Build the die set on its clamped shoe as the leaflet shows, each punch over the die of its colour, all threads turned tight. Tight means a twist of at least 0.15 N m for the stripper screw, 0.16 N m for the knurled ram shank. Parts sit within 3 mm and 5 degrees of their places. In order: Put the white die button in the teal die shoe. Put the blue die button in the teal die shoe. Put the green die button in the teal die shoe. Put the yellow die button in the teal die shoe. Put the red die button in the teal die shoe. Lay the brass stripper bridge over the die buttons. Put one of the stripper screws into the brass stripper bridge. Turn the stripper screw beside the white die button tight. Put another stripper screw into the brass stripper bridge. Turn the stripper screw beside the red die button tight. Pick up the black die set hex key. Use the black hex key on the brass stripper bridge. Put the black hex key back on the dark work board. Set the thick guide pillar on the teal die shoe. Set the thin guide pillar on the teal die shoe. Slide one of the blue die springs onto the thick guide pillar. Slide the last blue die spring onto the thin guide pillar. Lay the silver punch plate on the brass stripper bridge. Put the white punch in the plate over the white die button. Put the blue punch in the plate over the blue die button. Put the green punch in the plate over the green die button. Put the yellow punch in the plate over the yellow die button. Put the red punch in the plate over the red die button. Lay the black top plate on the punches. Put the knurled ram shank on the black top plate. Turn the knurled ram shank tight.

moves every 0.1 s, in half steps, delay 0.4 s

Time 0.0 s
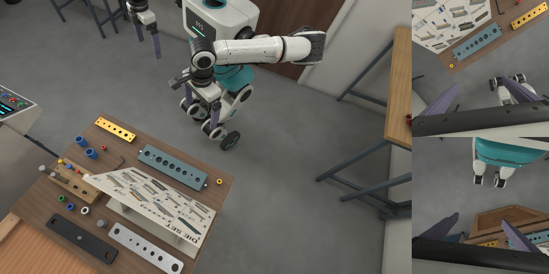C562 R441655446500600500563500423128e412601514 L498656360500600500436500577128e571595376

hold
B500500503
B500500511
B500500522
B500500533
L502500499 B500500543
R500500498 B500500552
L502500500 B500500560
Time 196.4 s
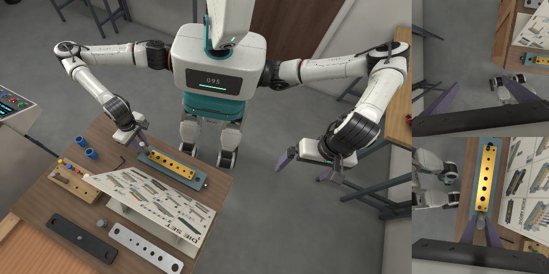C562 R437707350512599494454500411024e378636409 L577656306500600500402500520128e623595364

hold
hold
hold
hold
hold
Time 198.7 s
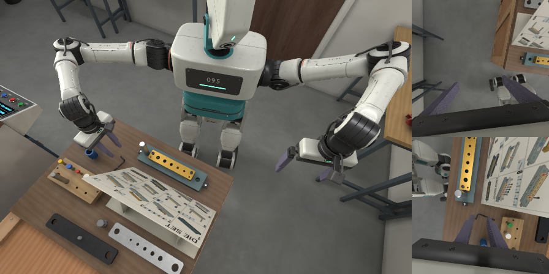C562 R410692339509600496454501411037e378634412 L577656306500600500402500520128e624594364

R407500461502500507500
R407502459
R409504459501500506500
R411504462501500506500
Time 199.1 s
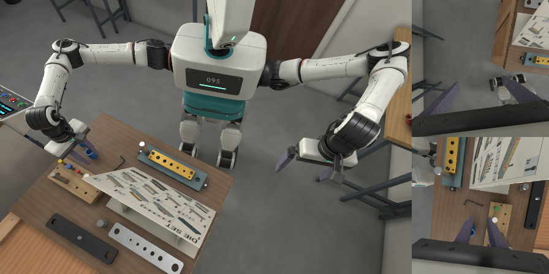C562 R389692331506600498454501411037e378632408 L577656306500600500402500520128e624594364

R414506463501500506500
R433510469
R456510479501500504500
R476506488
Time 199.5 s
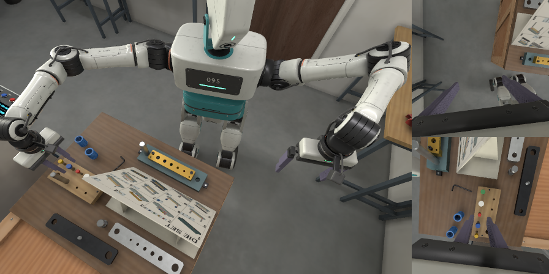C562 R369692322503600499454501411037e381631398 L577656306500600500402500520128e624594364

hold
hold
hold
R500518500
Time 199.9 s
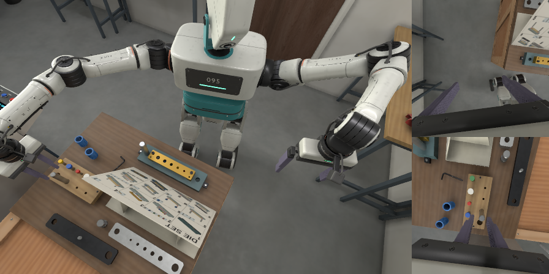C562 R356694317501600501454501411037e386632386 L577656306500600500402500520128e624594364

R500536500
R500550498
R501552496
R500546498
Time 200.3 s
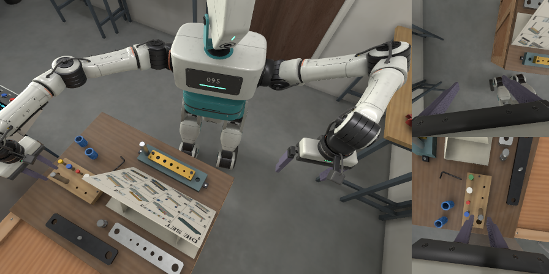C562 R356694317500600500454500411037e386632385 L577656306500600500402500520128e624594364

R500534500
R500518500
R500506500
hold
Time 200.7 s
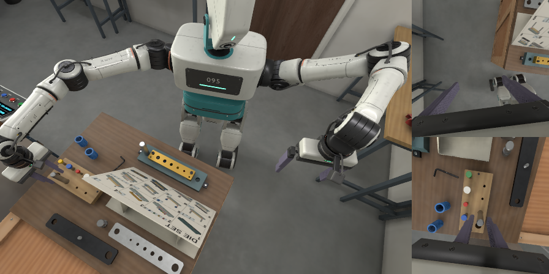C562 R356705316500600501454501411037e386636385 L577656306500600500402500520128e624594364

R500500500500500500462
hold
hold
hold
hold
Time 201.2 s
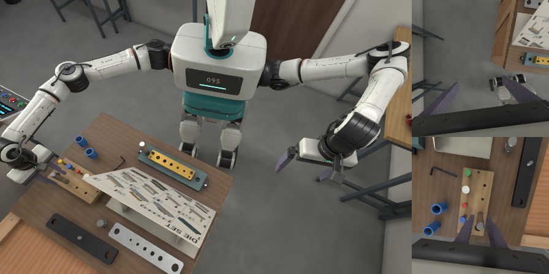C562 R356708316500600500454501411037e386638385 L577656306500600500402500520128e624594364

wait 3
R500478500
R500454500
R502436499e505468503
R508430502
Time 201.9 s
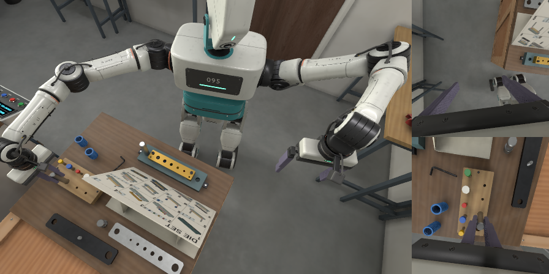C562 R356708316500600500454500411019e386638385 L577656306500600500402500520128e624594364

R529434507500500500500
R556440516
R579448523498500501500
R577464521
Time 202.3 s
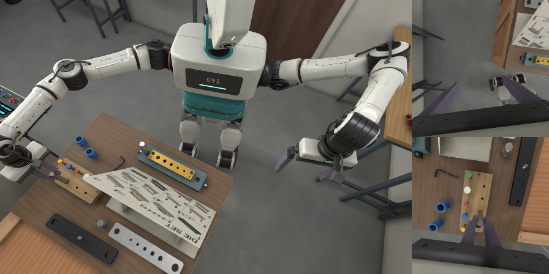C562 R356700316500600500454500411020e386634385 L577656306500600500402500520128e624595364

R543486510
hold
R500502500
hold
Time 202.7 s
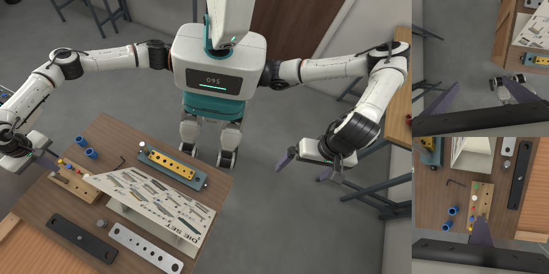C562 R367687319499600499454499411000e383628393 L577656306500600500402500520128e624595364

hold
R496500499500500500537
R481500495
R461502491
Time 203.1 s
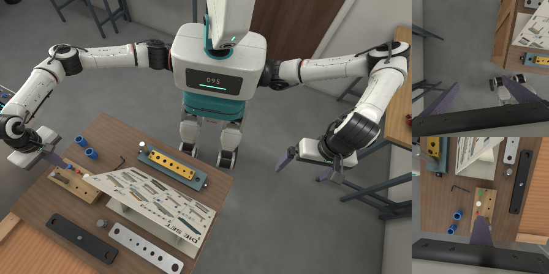C562 R373685321499600499454499411000e382628395 L577656306500600500402500520128e624595364

R442518484
R432536481502500499500
R448544485
R473538491
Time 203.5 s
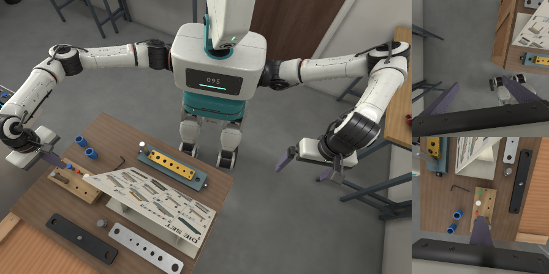C562 R371684320499600499454499411001e383628394 L577656306500600500402500520128e624595364

R488522497
hold
hold
hold
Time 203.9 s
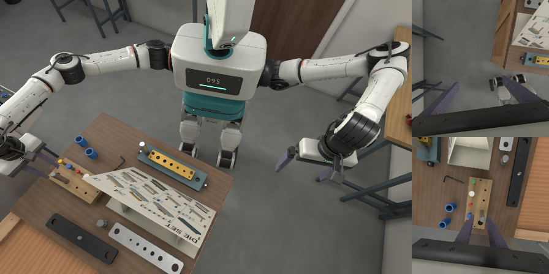C562 R359691317501600500454501411037e386630386 L577656306500600500402500520128e624595364

R498516500
R496536501
R496548501
R498552500
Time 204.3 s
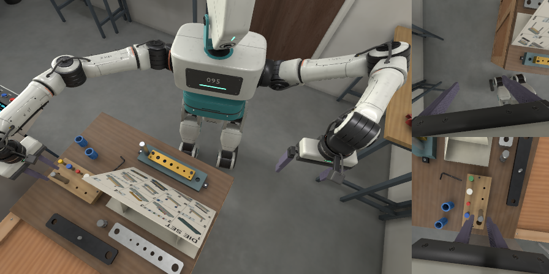C562 R357694317500600500454500411037e386632386 L577656306500600500402500520128e624595364

R500546500
R500536500
R498520500
hold
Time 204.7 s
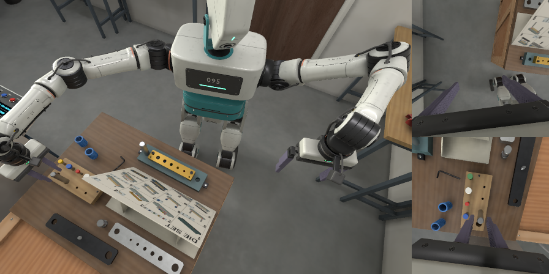C562 R356700317500600500454500411037e386634386 L577656306500600500402500520128e624595364

hold
R500498500500500500463
hold
R500500500
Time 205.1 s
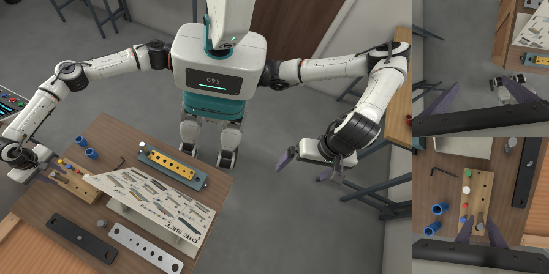C562 R356708317500600500454500411037e385637386 L577656306500600500402500520128e624595364

hold
hold
hold
hold
hold
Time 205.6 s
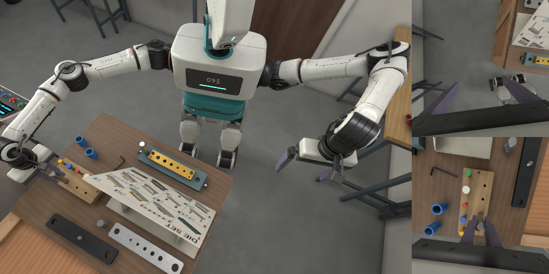C562 R356708317500600500454500411019e385637386 L577656306500600500402500520128e624595364

R500478500
R500456500
R502438500
R506432501
R529430507
R556434514
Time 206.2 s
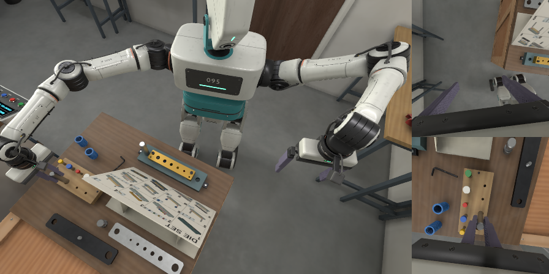C562 R356705317500600500454500411019e385637386 L577656306500600500402500520128e624595364

R578444519e487472538
R591456522502500499500
R598466522
R600474520503500497500
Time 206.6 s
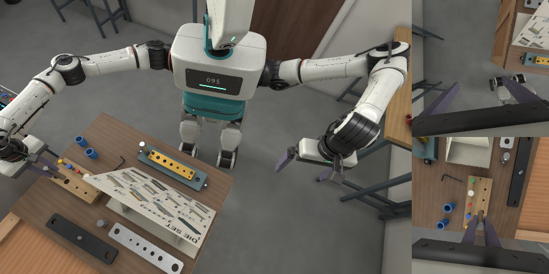C562 R361691318500600500454500411019e385632388 L577656306500600500402500520128e624595364

R602478519
R605480515503500497500
R606484513
R606486512503500497500
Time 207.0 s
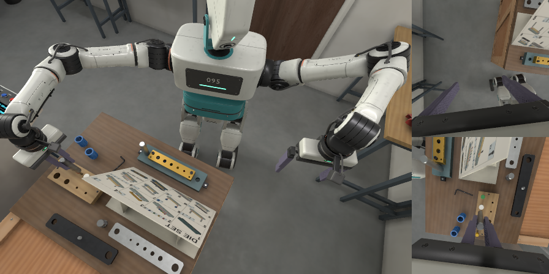C562 R380682322500600501454501411019e383627395 L577656306500600500402500520128e624595364

R604488511503500497500e514482477
R607492508e517480471
R606494503502500499500e521482466
R606496503e527482457
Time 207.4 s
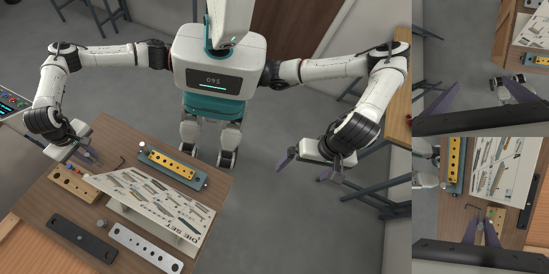C562 R403678325501600502454502411019e383626395 L577656306500600500402500520128e624595364

R607498501503500497500e532482452
R605500499e537482449
R604504495503500497500e542484446
R605508493e549486444
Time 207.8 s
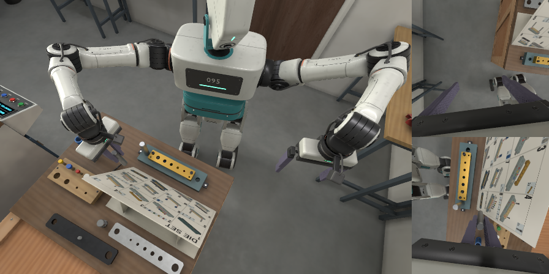C562 R426677327501600504454504411019e387622389 L577656306500600500402500520128e623595364

R603510490502500499500e553488443
R602512488e559492442
R600518485500500498500e563496445
R601524483e567502446
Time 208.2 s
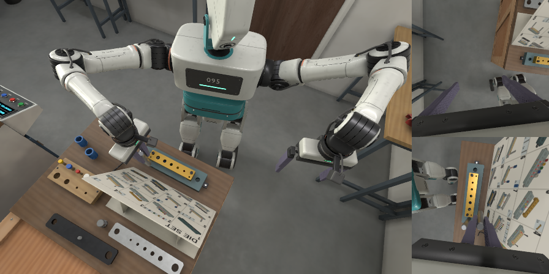C562 R449678326503600506454507412019e395618378 L577656306500600500402500520128e623595364

R597532481500500498500e571508447
R591542481503500497500e569514453
R578554482
R564564483
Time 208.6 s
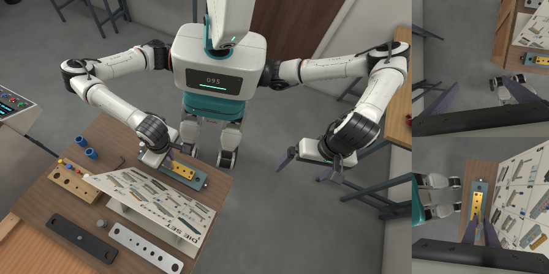C562 R472682323503600508454508412019e408616365 L577656306500600500402500520128e623595364

R538560487
R516546494
R504524499
hold
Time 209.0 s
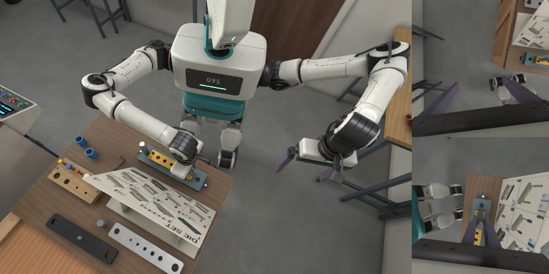C562 R491692319504599509454510412019e423619354 L577656306500600500402500520128e623595364

hold
hold
hold
hold
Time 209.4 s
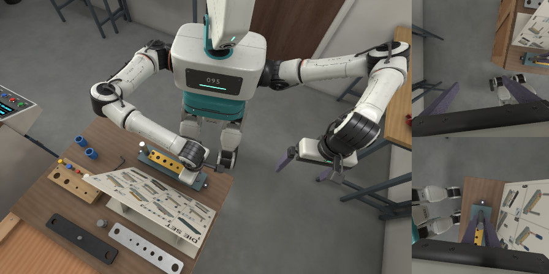C562 R495701318505599509454510412019e428625351 L577656306500600500402500520128e623595364

R498504500
R498508500
R500508500
R500506500
R500504498
R500502500498500501500
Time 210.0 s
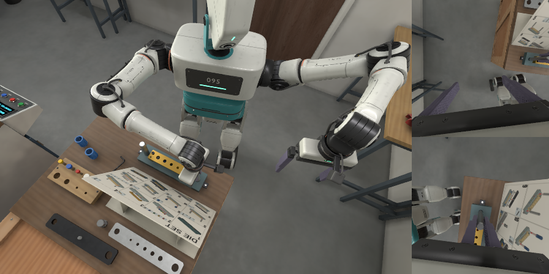C562 R495702318505599509454510412019e428625351 L577656306500600500402500520128e624595364

R502502507488500505500
R505502512481500510500
R504506507488500507500
R501514502
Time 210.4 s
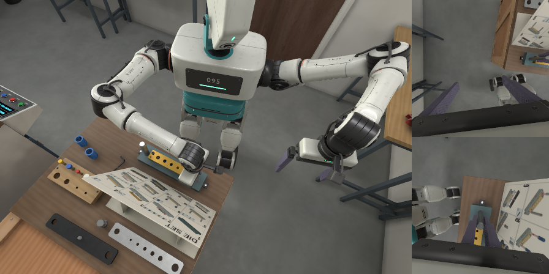C562 R495703318505599509454510412019e428626350 L577656306500600500402500520128e624595364

R500516500500500500500
R500512500
hold
hold
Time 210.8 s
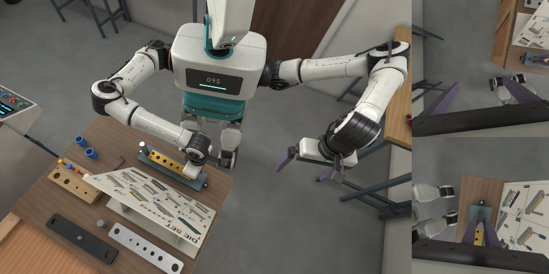C562 R496705319499600500454499411019e429623351 L577656306500600500402500520128e624595364

hold
R498502500500500500510
hold
hold
hold
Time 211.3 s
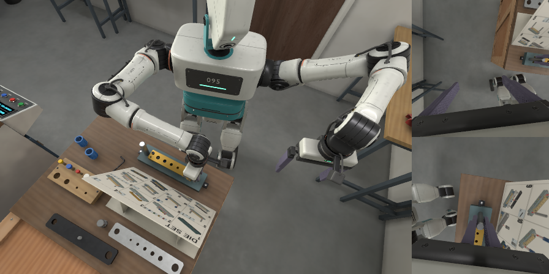C562 R496707319500600500454499411019e429624350 L577656306500600500402500520128e624595364

hold
hold
hold
hold
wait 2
